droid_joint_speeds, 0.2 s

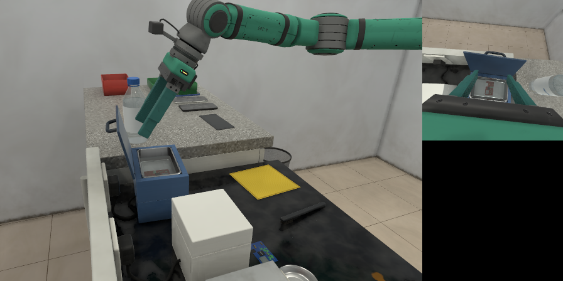R joints -42 84 -80 65 -111 67 23, 305 842 213, 5 53 -85, 100 -9 0, 84. Camera -357 949 462, 85 -35 -40, -37 -93 4

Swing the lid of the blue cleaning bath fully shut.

[-0.30, 0.21, 0.14, -0.59, 0.15, -0.06, -0.30, 0.34]
